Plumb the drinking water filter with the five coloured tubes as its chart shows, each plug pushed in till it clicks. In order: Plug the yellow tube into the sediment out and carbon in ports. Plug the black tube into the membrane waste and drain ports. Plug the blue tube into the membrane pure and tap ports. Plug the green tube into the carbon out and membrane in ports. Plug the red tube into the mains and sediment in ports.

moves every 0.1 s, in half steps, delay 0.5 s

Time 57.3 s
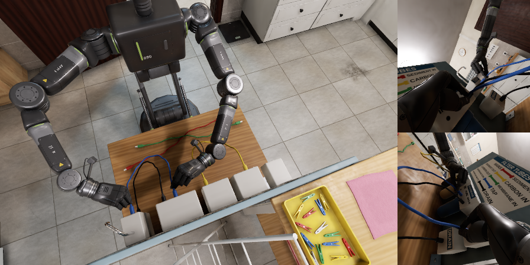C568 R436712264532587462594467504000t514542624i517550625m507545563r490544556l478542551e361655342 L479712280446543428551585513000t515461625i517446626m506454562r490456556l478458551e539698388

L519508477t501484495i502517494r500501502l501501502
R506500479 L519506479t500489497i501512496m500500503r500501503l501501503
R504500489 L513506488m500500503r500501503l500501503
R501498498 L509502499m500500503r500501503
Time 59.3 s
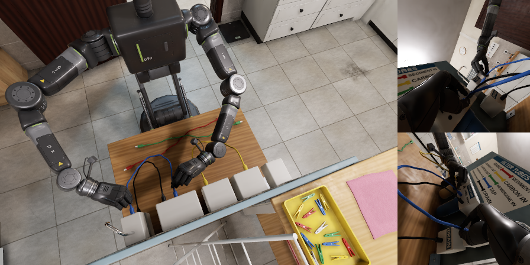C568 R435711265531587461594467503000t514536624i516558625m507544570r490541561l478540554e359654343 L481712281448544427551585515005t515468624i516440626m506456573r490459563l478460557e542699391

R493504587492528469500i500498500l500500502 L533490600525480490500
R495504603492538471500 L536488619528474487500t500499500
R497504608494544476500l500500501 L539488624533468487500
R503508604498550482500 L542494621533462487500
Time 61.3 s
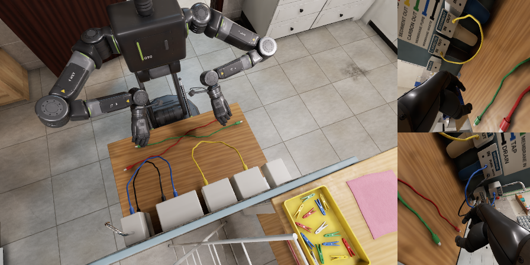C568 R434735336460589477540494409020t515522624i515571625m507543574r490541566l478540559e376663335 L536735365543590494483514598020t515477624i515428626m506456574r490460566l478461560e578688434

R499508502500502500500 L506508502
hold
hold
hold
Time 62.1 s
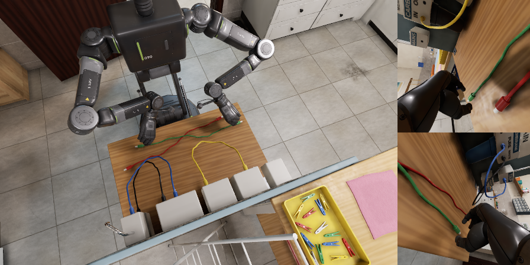C568 R436749343450586487520498402020t515522624i515571625m507543574r490541566l478540559e396675333 L550749372548586517463502593020t515477624i515428626m506456574r490460566l478461560e578692436

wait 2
R502516490t500503500i500497500 L501514492t500496500i500505500
R503532480t500504500i500496500 L505532482501500498500t500495500i500506500
R503538482t500504500i500496500 L504540484t500495500i500507500
R502536488t500504500i500496500 L502536490t500495500i501507500
R500528496t500504500i500496500 L499526497t500496500i501507500
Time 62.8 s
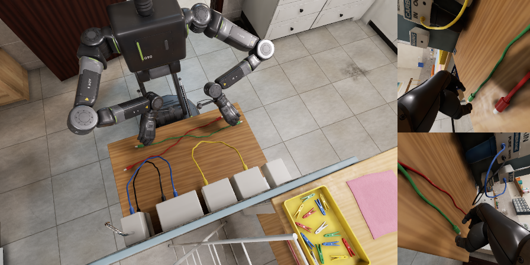C568 R436750343450586487521498402020t515522624i515571625m507543574r490541566l478540559e396675333 L550749372548586517463502593020t515477624i515428626m506456574r490460566l478461560e577692436

R500516500i500496500 L498516499t500496500i501507500
R499506502t500504500i500496500 Lt500496500i501507500
Ri500496500 Lt501495500i501507500
Rt501504500i500495500 Lt501494500i501508499
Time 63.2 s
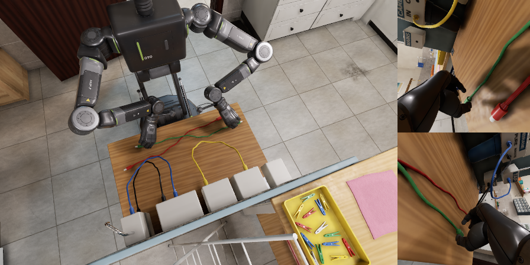C568 R436755340450586488520498402015t515526624i515568625m507543574r490541566l478540559e396678333 L550755369549585518463502593013t515473624i515434626m506456574r490460566l478461560e576695434

Rt502505500i501495500 Lt500495500i501508499
Rt502505500i501494500 Lt501494500
Rt501505500i501493500 Lt501494500i501508498
Rt501505500i501492499 Lt501497499i501505499
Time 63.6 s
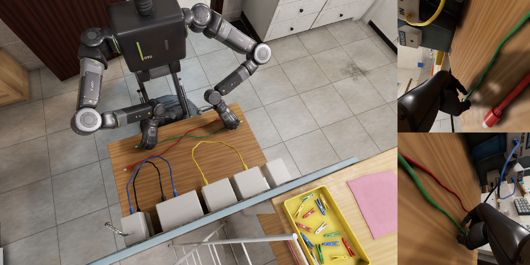C568 R437759339450586487521498402009t514529624i515564625m507543574r490541566l478540559e396680334 L550759369549585517463503593006t514469625i516441626m506456574r490460566l478461560e575697434

Rt501505500i502491499 L501504503t502486495i503517494m500500499r500499499l501499498
Rt501504500i502490498 Lt503475489i505528487m500500497r500500497
Rt501505500i502490498 L501502503t505467485i507534482l501500497
R496494505t500505500i501490497e501492498 L499492504m500500497r500500497l501500497
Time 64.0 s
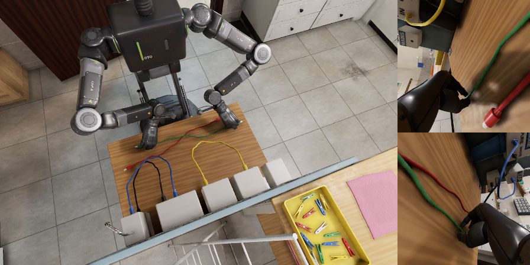C568 R437759339450586487521497402004t514533624i515561626m507543574r490541566l478540559e396680334 L550759369549585517463503593000t514464625i516446626m506456574r490460566l478461560e575697434

R497482507t500506500e501486498 L495480507m500500497r500500497
R498464510t501508497i502488496e499480497 L493464506t504471488i506531485m500500497r500500497l500500498
R498454512t502519492i504477491m500500498r500500498l501500498e497478497 L491454507t503479492i504523490m500500497r500500497l500500498
R499458513t504529486i507466484m500500497r500500497e497480497 L490456509t502483494i503518493m500500497l500500498
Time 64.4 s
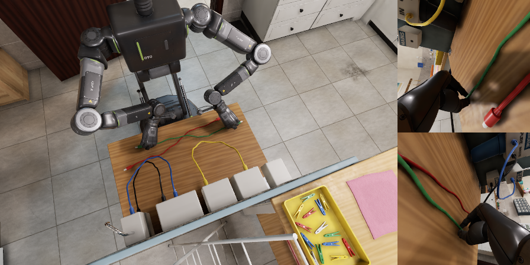C568 R437759339450586487521497402000t515538625i516557627m507543574r490541566l478540559e397680334 L550759369549585517463503593000t514464625i516447626m506456573r490460565l479461559e575697434

R499466508t504532484i507465482m500500497l501500497e499482497 L493466508m500500497r500499497l500499498
R500480504m500500497r500500497 L497480503m500500497l500499498
Rm500500497r500500497l501500498 L497492501m500500497l500499498
Rm500500497l500500498 Lm500499498r499499499
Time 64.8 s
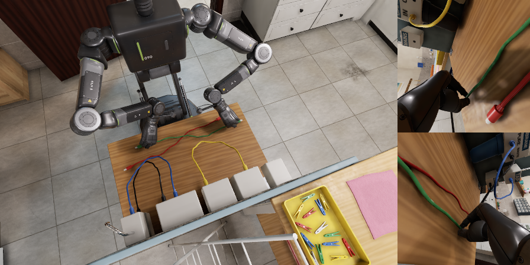C568 R437755340450586487521498402000t515540626i516557627m507543574r490541566l478540559e397677333 L550755369549585517463502593000t514463625i516447626m506456569r491460561l479461555e576695434

Rm500500497r500500497l500500498 Ll500499499
R497498501m500500497l500500498 Lm500499499r499499499
R500494500501498498500t505539478i509459476m500500497r500501497l500501498 L497494501498502499500t500479492i500522490r500498499
R504482495503494497500t505541477i509458474m500500497l500501498 L496482499492510499500t500478492i500523490
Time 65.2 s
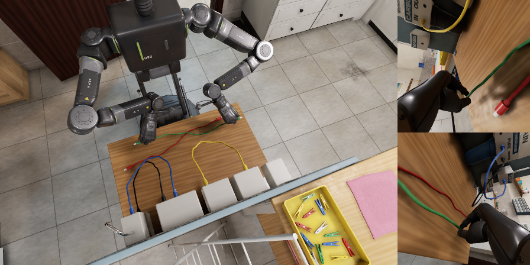C568 R437749342450586487521498402000t515539625i516555626m507543571r490540563l479540556e396674333 L549749371549586517463503593000t517464625i521447626m506456565r491459558l479460553e577693434

R509468488506488496500t506541476i510457473m500501498r500501498 L493468497485518499500
R513454483511482493500m500501498r500501498l500501499 L489454494479528498500
R517442479512476490500t506541476m500501499l500501499 L489444489473534498500e521462551
R521432472515468484500m500501499r500501499 L490438481468538501500
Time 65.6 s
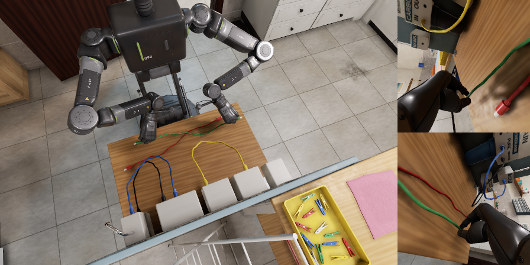C568 R437749342450586487521498402000t515539625i516555626m507543567r490540559l479540554e396674333 L549748371549585517463502593000t517464625i521447626m506455563r490459557l478459551e577693434

R527430468513460482500r500502499 L492436476465540502500t503474490i505527488
R529432462509456478500 L492436476466540504500t504470487i506531484
R529434462504454474500e411464530 L492438476468540505500t505467484i507534481
R527440463499454470500e409476536 L490440475472540506500t505463481i508538478
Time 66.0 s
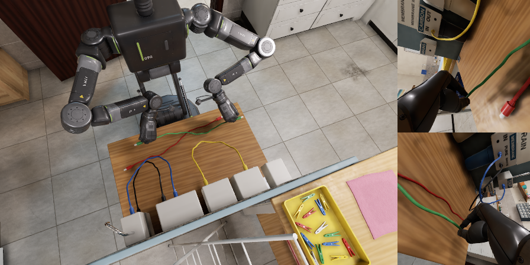C568 R439743339454588487529501404000t515539625i516555626m507544564r490541557l478541552e392668333 L548743369551586503475512596000t514463625i516447626m506455562r490457556l478458551e579690439

R525444467493454467500 L488444476476540506500t506461479i509541475
R524450471489458468500 L482448474481544506500t506459477i509542472
R528456472486460465500 L480452469483550504500t506461478i509541474
R533464470484462464500 L481460459487552501500t506461479
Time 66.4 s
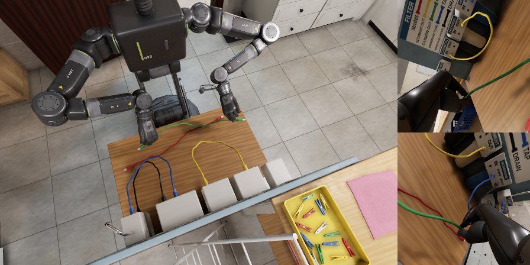C568 R446729332469594485554504416000t515539625i516555627m507545563r490543556l478542551e376657336 L546730363546583469502534594000t514463625i517447626m506455562r490457556l478458551e583682453

R538474463483462466500 L484470447487554499500t506460478i509543473
R544484457482462468500 L484480436490554498500
R548494452482462469500 L485490428493554497500
R552500447482460469500 L483494421496554499500
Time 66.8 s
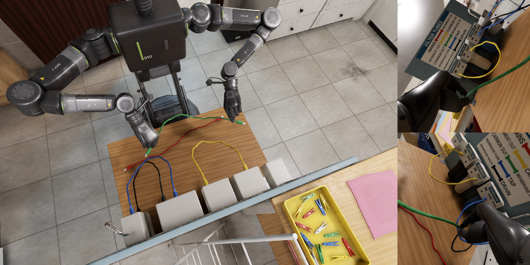C568 R453717325497597475577487438000t515539625i516555627m507545563r490543556l478542551e358654343 L543718357529577443527551582000t514462625i516446626m506455562r490457556l478458551e583674465

R554504448481460471500 L482498418500550500500e496494392
R551508451480462475500 L485498422506542500500e489498393
R545508455483468478500 L488500429506534500500e483498399
R538502457487474482500 L494498438502526501500e480502413
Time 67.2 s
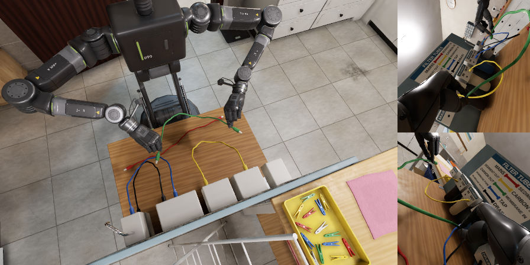C568 R462711317528590467585461465000t515539625i516555627m507545563r490543556l478542551e351660347 L538711346505571430555557561000t514462625i516446626m506455562r490457556l478458551e584673462

R532500456492480486500 L500498444499520502500e477510425
R530498456495486490500 L505500446497514501500
R526498454498490495500 L509498448496510500500t505465482i508539478
R519498460 L513498456t504472487i506532484m500500499r500499499l500499499
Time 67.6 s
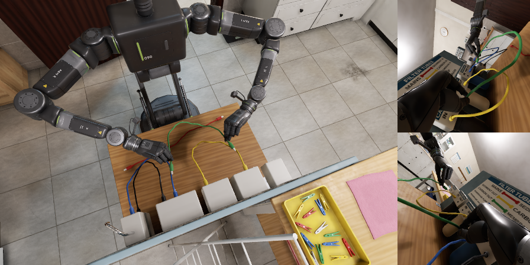C568 R474711306554577466581442496000t515539625i516555627m507545563r490543556l478542551e356668344 L534711329480571433573556538000t514462625i516446626m506455562r490457556l478458551e583672441

R512498468 L510498468t502479492i504524490
L503498486
R501496498
L499496504m500500501
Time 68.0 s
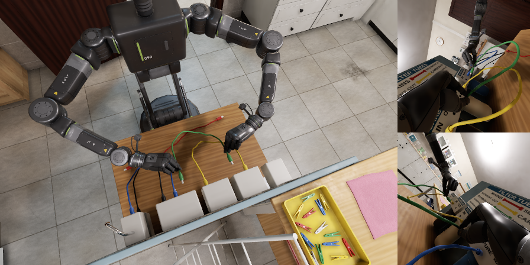C568 R482711296566569471574434512000t515539625i516555627m507545563r490543556l478542551e366673339 L534711316469571437578557526000t514462625i516446626m506455562r490457556l478458551e578673424

Lr499500500
hold
hold
Ll500501501
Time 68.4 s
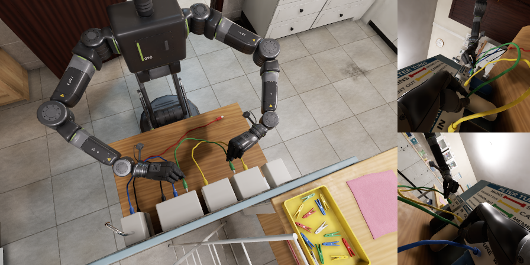C568 R485712289567569472573433514000t515539625i516555627m507545563r490543556l478542551e372673337 L536712308467571437579557523000t515463625i517447626m506455562r490456555l478458550e575674417

hold
R499498502494498498500 L500496500
R498500499489498496500 L501496496502500501500
R499502497487498495500 L501496492
R498502495488500493500 L501496492
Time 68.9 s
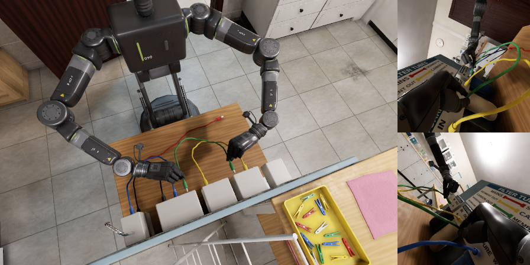C568 R485711289567568472573433514000t515539625i516555627m507545563r490543556l478542551e373673337 L536712308468571437579557524000t515463625i517447626m506455562r489456555l478458550e575674417

R500498496491500495500 L502496494
R501498496 L502496494
R504496495 L502498494
R502498494 L502498494
